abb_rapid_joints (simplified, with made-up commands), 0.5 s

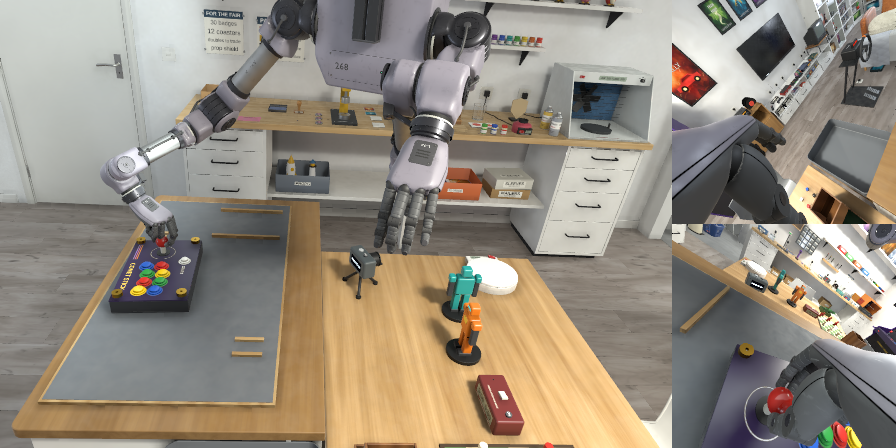R joints 7 37 64 71 -93 -117, 331 -478 977, 0 -1 -100, -14 99 -1, 29, tips 15 25 124, 22 69 126, 5 68 125, -12 41 58, -27 39 53. L joints 40 -3 105 -3 -108 -1, 589 256 1362, 0 0 -100, -100 0 0, 96, tips 15 12 123, 26 -105 124, 5 -106 125, -16 -106 122, -40 -102 103. Torso joints 747. Base. Camera 1241 411 1723, -81 -32 -48, -40 91 7
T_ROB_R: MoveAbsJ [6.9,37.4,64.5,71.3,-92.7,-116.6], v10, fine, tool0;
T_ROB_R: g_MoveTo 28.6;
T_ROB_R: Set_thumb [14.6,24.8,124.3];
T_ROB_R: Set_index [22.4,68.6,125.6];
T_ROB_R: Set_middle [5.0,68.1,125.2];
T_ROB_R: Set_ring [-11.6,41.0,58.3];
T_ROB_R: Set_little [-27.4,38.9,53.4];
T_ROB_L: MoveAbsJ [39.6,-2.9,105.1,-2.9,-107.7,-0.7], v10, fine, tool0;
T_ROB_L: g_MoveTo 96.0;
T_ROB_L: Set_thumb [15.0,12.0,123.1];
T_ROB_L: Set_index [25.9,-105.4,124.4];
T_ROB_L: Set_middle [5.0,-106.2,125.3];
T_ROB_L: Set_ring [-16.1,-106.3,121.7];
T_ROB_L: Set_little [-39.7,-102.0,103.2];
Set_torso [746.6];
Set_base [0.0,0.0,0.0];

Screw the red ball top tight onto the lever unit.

T_ROB_R: MoveAbsJ [-18.9,46.0,87.4,80.1,-44.7,-59.4], v300, fine, tool0;
T_ROB_R: g_MoveTo 13.7;
T_ROB_R: Set_thumb [15.8,31.0,123.3];
T_ROB_R: Set_index [22.4,63.9,124.7];
T_ROB_R: Set_middle [5.0,64.6,124.4];
T_ROB_R: Set_ring [-11.4,41.1,58.1];
T_ROB_R: Set_little [-27.2,38.5,53.8];
T_ROB_L: MoveAbsJ [39.6,-2.9,105.1,-3.1,-107.7,-0.8], v10, fine, tool0;
